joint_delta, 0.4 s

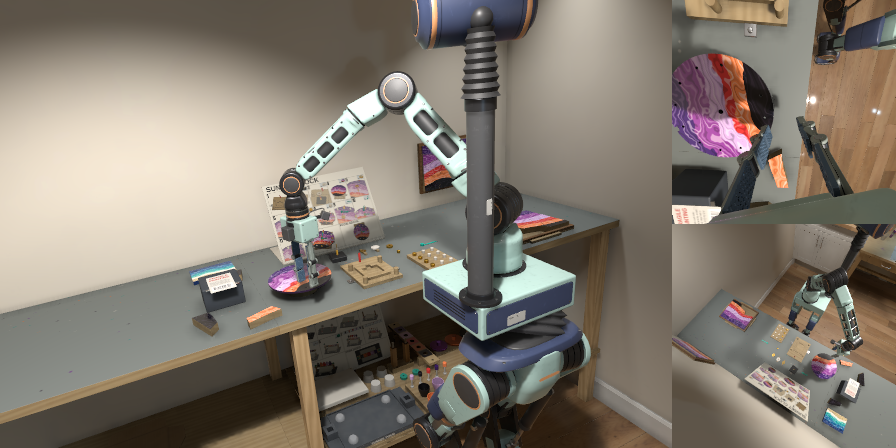R joints -29 35 28 99 -20 51 137, 357 384 97, -1 0 -100, -95 -32 1, 46. Torso joints 363. Base. Camera -759 715 648, 88 -35 -33, -40 -91 -11

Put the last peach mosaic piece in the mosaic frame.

B500555500
